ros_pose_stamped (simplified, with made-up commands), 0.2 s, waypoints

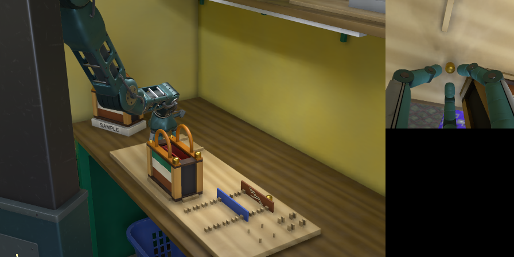R 550 9 61, 0 0 -100, -78 -62 0, 30, tips 0 -24 152, 20 12 153, -20 12 152. Base. Camera -843 -684 813, 85 36 -39, 38 -92 -1
pose: {position: {x: 0.5499, y: 0.0085, z: 0.0606}, orientation: {x: 0.900, y: -0.435, z: 0.000, w: 0.001}}
gripper: {position: 0.0303}
thumb: {thumb_x: 0.0000, thumb_y: -0.0237, thumb_z: 0.1523}
index: {index_x: 0.0203, index_y: 0.0117, index_z: 0.1527}
middle: {middle_x: -0.0201, middle_y: 0.0116, middle_z: 0.1524}
base: {forward: 0.0000, left: 0.0000, turn_left: 0.000}

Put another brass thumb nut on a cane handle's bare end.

pose: {position: {x: 0.5499, y: 0.0085, z: 0.0565}, orientation: {x: 0.900, y: -0.435, z: 0.000, w: 0.001}}
gripper: {position: 0.0304}
thumb: {thumb_x: 0.0000, thumb_y: -0.0232, thumb_z: 0.1522}
index: {index_x: 0.0200, index_y: 0.0117, index_z: 0.1527}
middle: {middle_x: -0.0200, middle_y: 0.0120, middle_z: 0.1523}
